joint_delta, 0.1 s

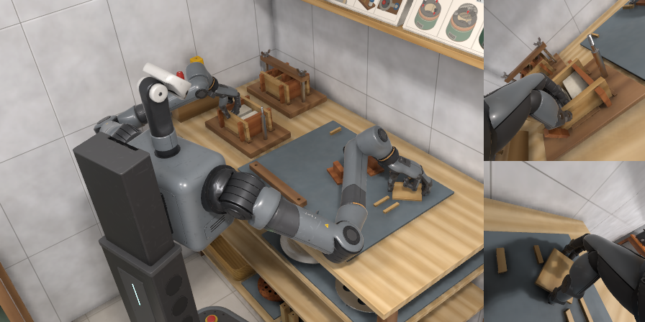R joints 25 48 -20 98 15 -102 84, 595 -425 24, 1 -3 -100, 42 -91 3, 83, tips 16 -6 123, 28 93 125, 6 94 125, -13 41 58. L joints 24 65 -16 121 60 -75 25, 569 264 103, -1 1 -100, -95 32 1, 7, tips 16 -33 123, 24 -57 124, 6 -55 124, -14 -43 57. Torso joints 541. Base. Camera -652 -950 1163, 57 56 -60, 63 -77 -12

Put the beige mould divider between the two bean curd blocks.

R506505506510502485494485t502515502i500495500m500494500r500501499 L499501501501501500500493t500482494i500507497m500512494r500500500 B500500500
